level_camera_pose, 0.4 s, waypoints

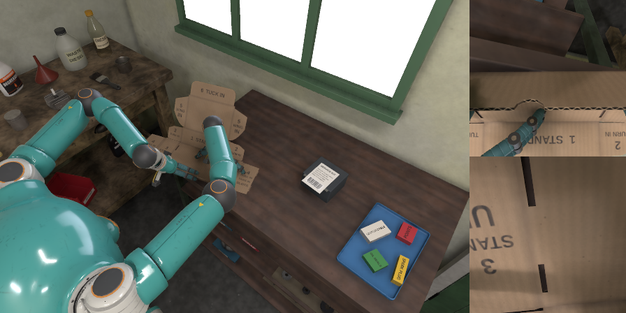R -94 917 759, 3 100 9, -89 -2 46, 126, tips 0 -102 125, 12 102 129, -12 101 130. L -246 861 701, 22 85 48, -89 -3 46, 126, tips 0 75 146, 12 -77 145, -12 -73 147. Base. Camera 1735, -3 75 66, 100 4 0
R476729440503600509411498546126t500500500i500500500m500500500 L438715425522585548411497546126t500500500i500500500m500500500 B500500500

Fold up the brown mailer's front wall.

R476732439502600509411498546126t500502501i500497502m500504497 L442718434520586547410497544122i500506503
